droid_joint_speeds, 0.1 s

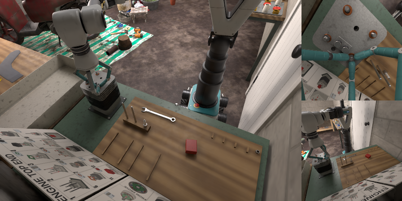R joints 77 72 -67 105 86 -98 -59, 537 -467 149, 0 0 -100, 0 100 0, 11, tips 0 -13 166, 11 6 167, -8 5 167. Torso joints 316. Base. Camera 905 -74 662, -57 -25 -78, -32 94 -7

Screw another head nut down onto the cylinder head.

[-0.02, 0.00, 0.03, 0.00, 0.00, -0.01, -1.87, 0.92, 0.000, 0.000, 0.000, 0.010, 0.009, 0.004, 0.000, 0.000, 0.000, 0.000, 0.000, 0.000, 0.00]
